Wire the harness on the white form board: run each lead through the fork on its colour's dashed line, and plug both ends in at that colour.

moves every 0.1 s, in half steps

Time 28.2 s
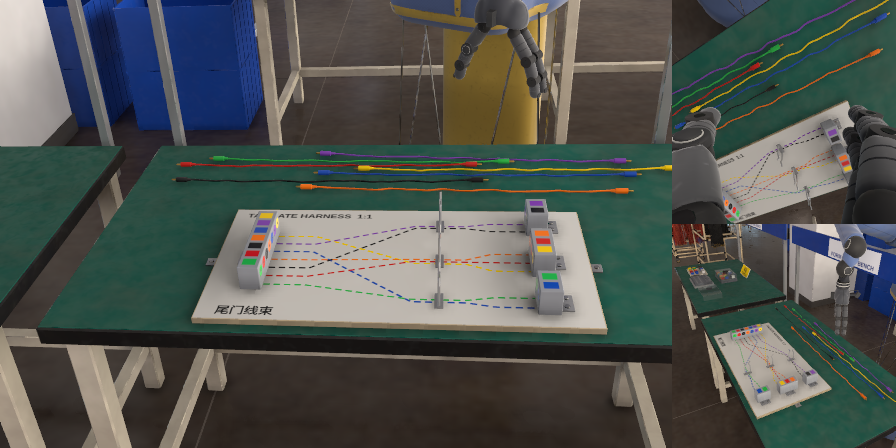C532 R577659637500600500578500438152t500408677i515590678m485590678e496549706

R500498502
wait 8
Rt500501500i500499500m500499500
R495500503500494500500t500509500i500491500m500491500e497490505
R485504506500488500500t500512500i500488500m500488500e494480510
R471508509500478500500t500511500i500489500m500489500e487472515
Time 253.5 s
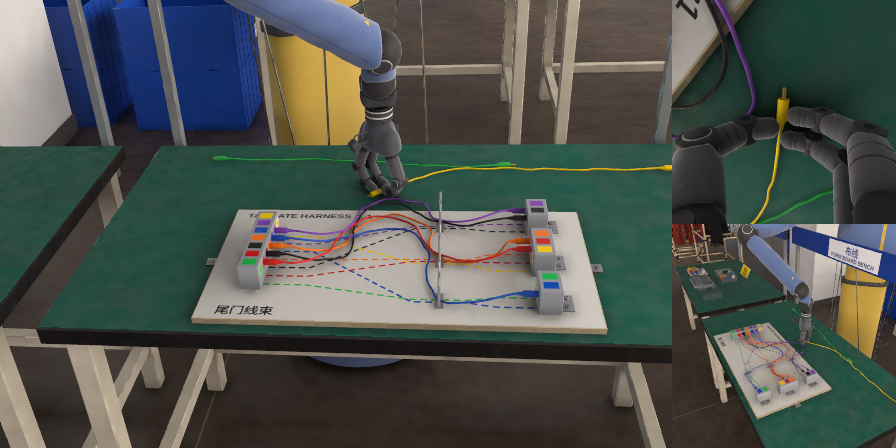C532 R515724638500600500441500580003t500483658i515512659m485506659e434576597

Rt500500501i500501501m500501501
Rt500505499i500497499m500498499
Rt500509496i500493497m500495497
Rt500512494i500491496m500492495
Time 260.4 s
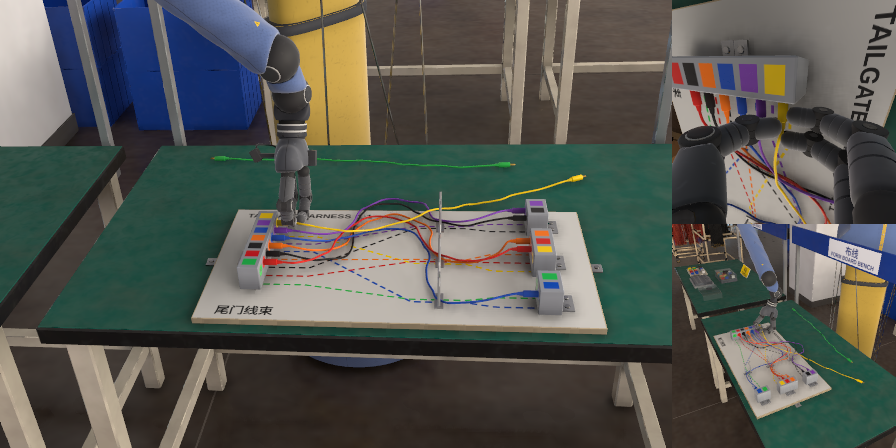C532 R467714591494593464516537592001t500486658i515512659m485507659e387559614

R500496504t500488501m500514501
R503488506t500496500i500504500m500505500
R503478510
R501464512504500500500t500502500
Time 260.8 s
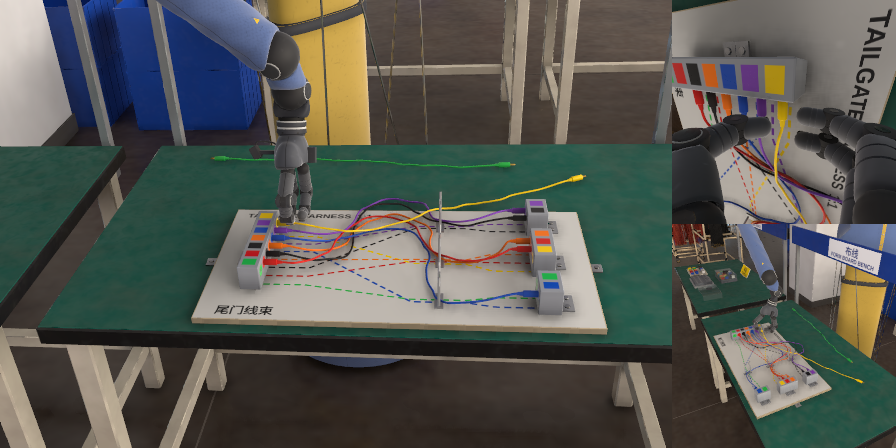C532 R467712592494593464516537592026t500474658i515523660m485523660e386559614

R501450512510500499500e481472508
R501436506518498498500
R500430502526496497500
R498438500526498497500
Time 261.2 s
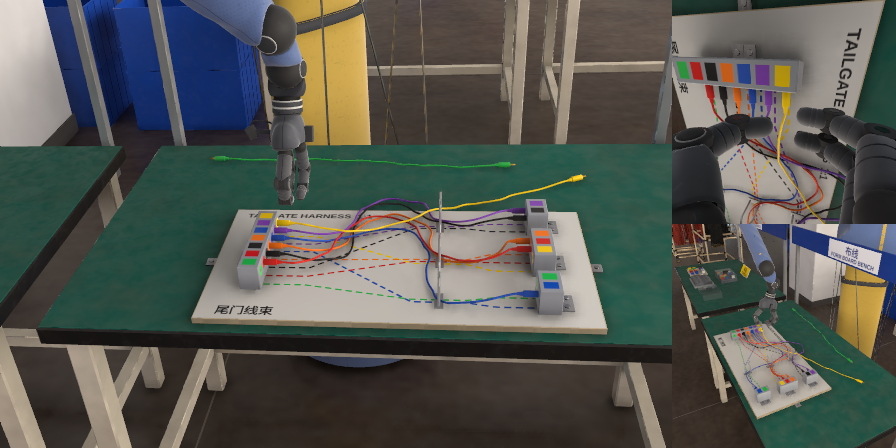C532 R467699594497597476515525596024t500476658i515523660m485523660e380552617

R500454500520498499500
R502474500512500500500
hold
hold
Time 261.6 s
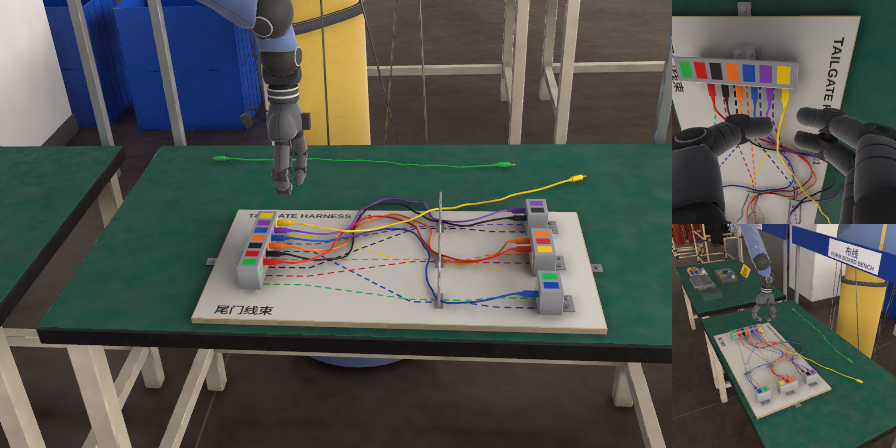C532 R467693593497599486514515598024t500476658i515523660m485523660e379549619

hold
R511488507500498500500
R526480511
R551476520500496500500
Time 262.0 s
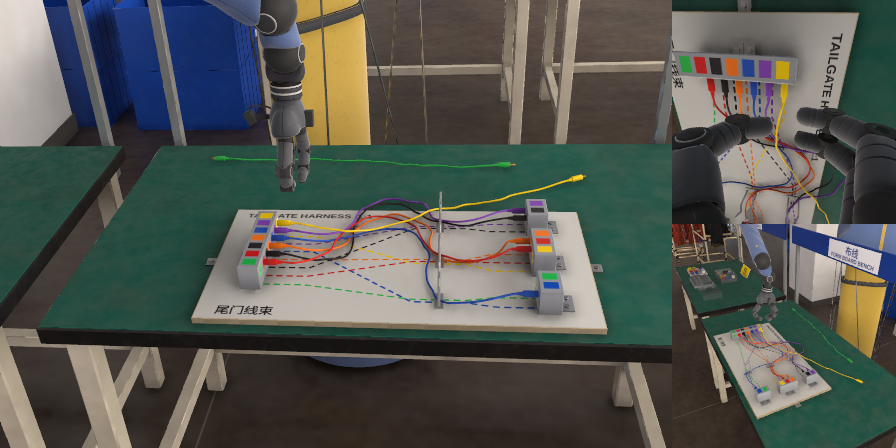C532 R470692594498599486513515598024t500476658i515523660m485523660e380549618

R572478527502492500500
R587486532504492501500e567510455
R595492532504492501500e582510449
R597496534502492502500e587514451
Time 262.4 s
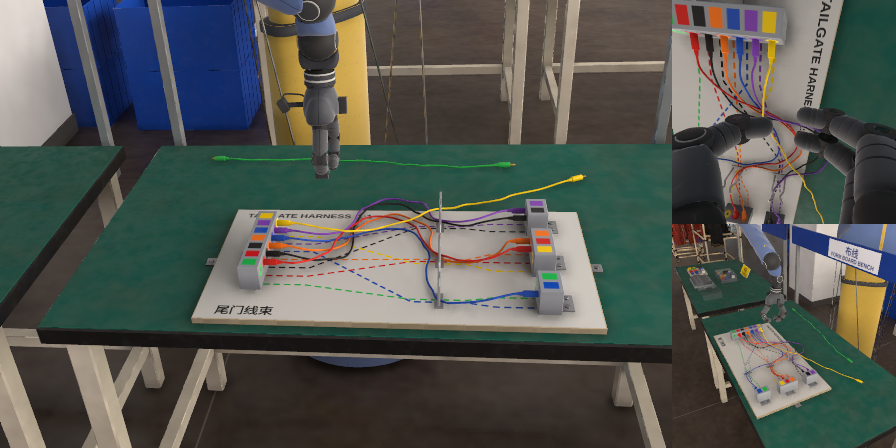C532 R485689599498599487508513599024t500476658i515523660m485523660e395551608

R595498536502492500500e585514457
R595496536502492500500
R595496536502492500500
R595498536504492500500
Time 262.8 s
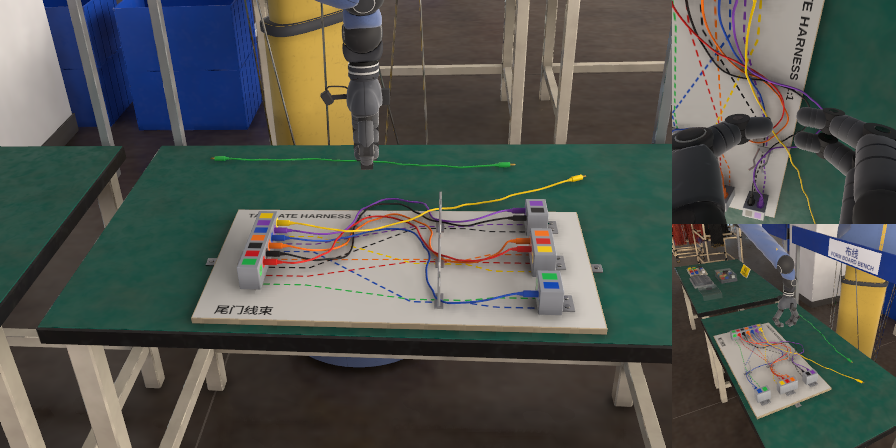C532 R509689608499599489502511599024t500476658i515523660m485523660e415555599

R597498534504492500500e597514472
R597500534504492500500e600512475
R597504534502492500500e602518481
R595508536502492500500e597522486
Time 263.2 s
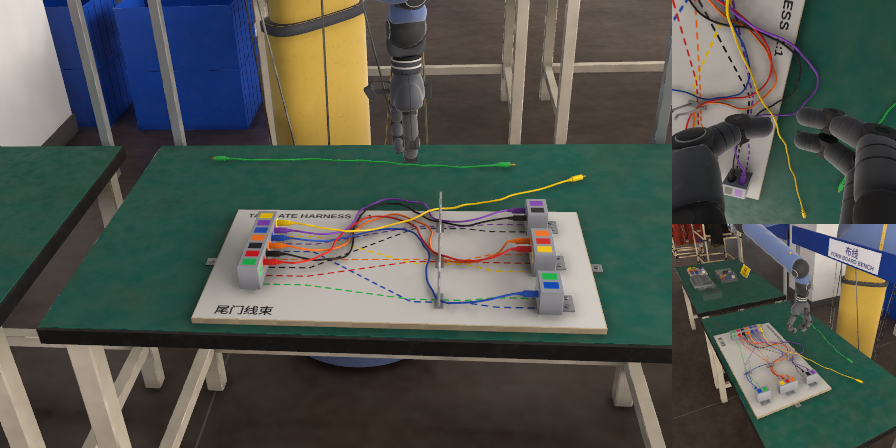C532 R528689614499600492496508600024t500476658i515523660m485523660e438558593

R595510536504492500500e597520490
R595510534502492500500
R595508534502492500500
R595508536502492500500
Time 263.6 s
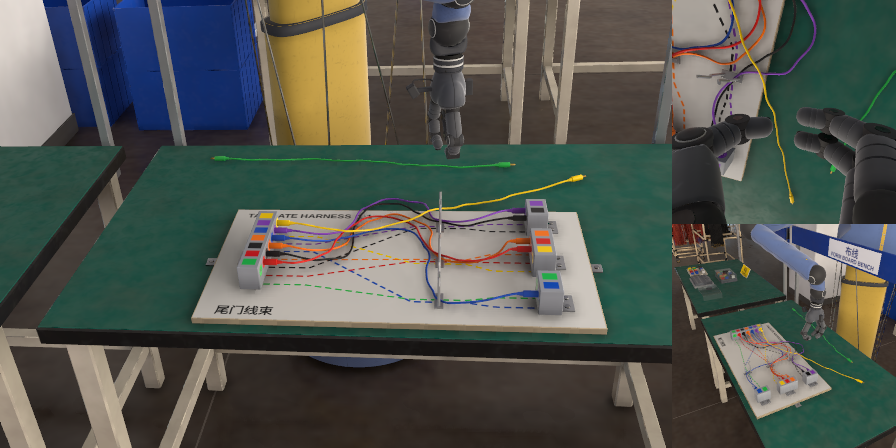C532 R552693622499600494489506599024t500476658i515523660m485523660e462563591

R595508534502492500500
R595510534502492500500e592516509
R595510536504492500500e592514513
R597510536504492500500e587516515
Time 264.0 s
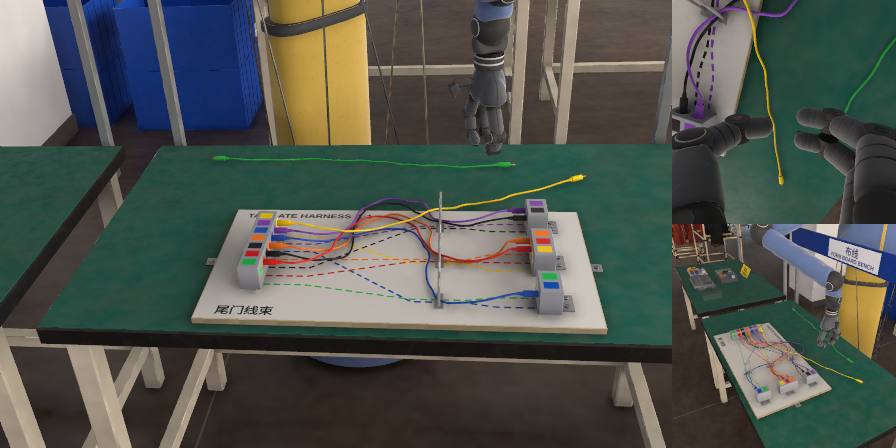C532 R573695629499600496483503599024t500476658i515523660m485523660e484566593

R595510534502492498500e589518521
R595510534502492498500
R595510534502492500500
R593510535502492500500
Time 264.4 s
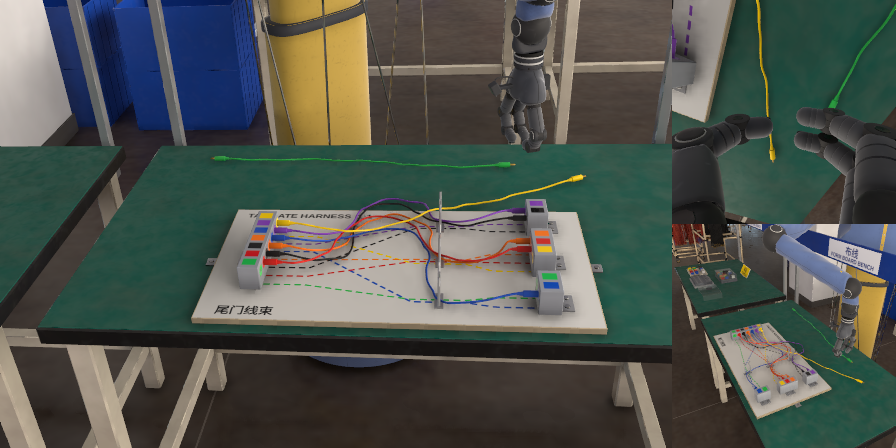C532 R592698635499600499478501598024t500476658i515523660m485523660e504570598

R591512533502494498500
R578520528502496498500
R562526525500496498500
R540522517e541514523
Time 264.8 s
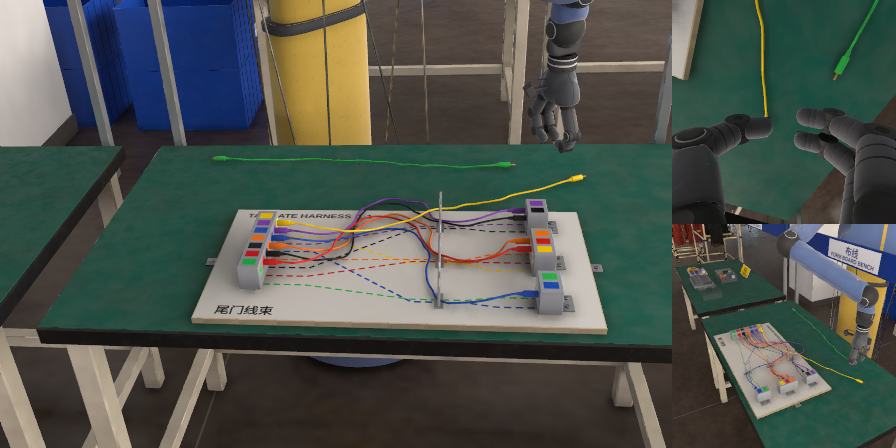C532 R611702641499600500474499596024t500476658i515523660m485523660e520575605

R524514511
R511506505
hold
hold
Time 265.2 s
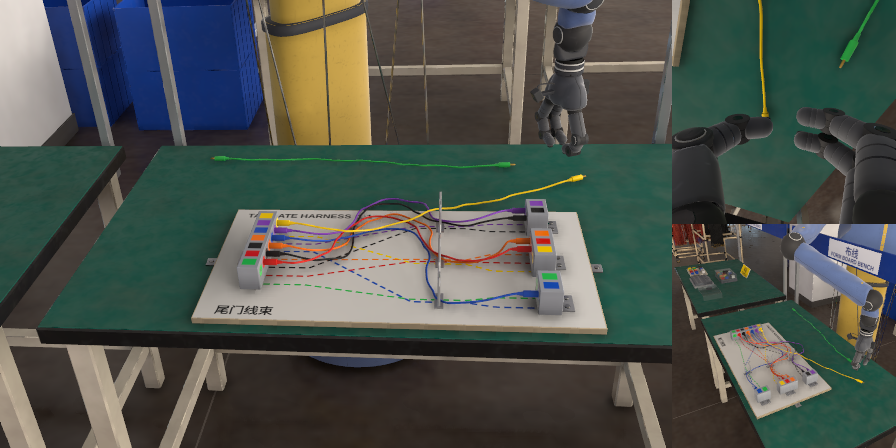C532 R615706643500600500473500596024t500476658i515523660m485523660e523576607

hold
R503502496
R506510487
R511518476
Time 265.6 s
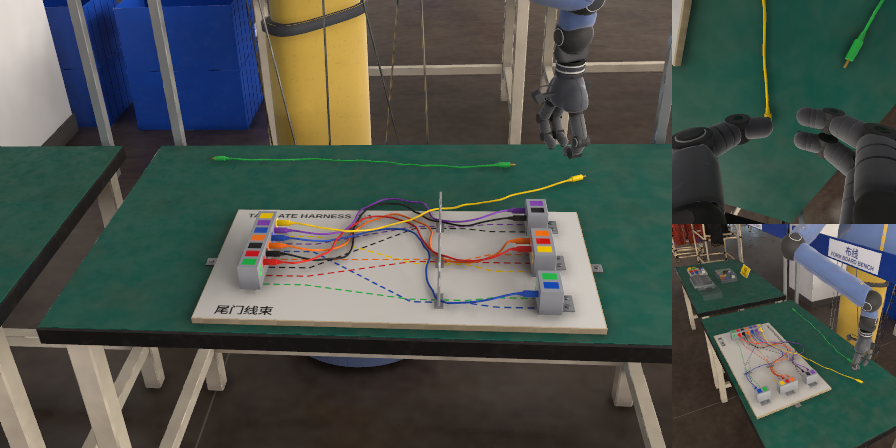C532 R616707641500600500473500596024t500476658i515523660m485523660e524576608

R514524468
R513520472
R508512483
R503504494
